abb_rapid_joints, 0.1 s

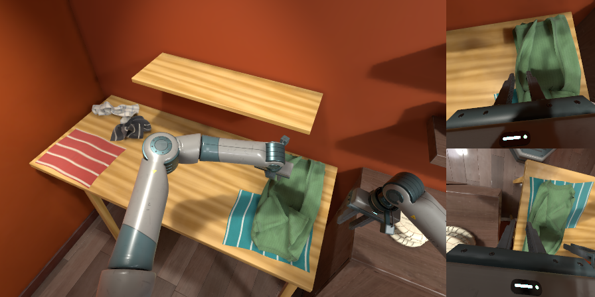R joints 94 43 -77 102 -82 93 -120, 622 -194 171, 8 20 -98, 0 98 20, 30. L joints 104 23 -105 90 79 -70 71, 755 83 111, 42 -2 -91, 0 -100 2, 32. Torso joints 590. Base. Camera 70 13 983, 62 26 -74, 41 -91 2
T_ROB_R: MoveAbsJ [94.0,43.0,-76.7,101.7,-82.4,92.5,-119.6], vmax, fine, tool0;
T_ROB_R: g_MoveTo 29.6;
T_ROB_L: MoveAbsJ [103.8,22.8,-104.8,89.9,79.3,-69.9,70.8], vmax, fine, tool0;
T_ROB_L: g_MoveTo 32.3;
Set_torso [590.0];
Set_base [0.0,0.0,0.0];

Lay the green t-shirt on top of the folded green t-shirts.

T_ROB_L: MoveAbsJ [102.8,24.1,-104.2,89.9,78.9,-67.9,70.4], vmax, fine, tool0;
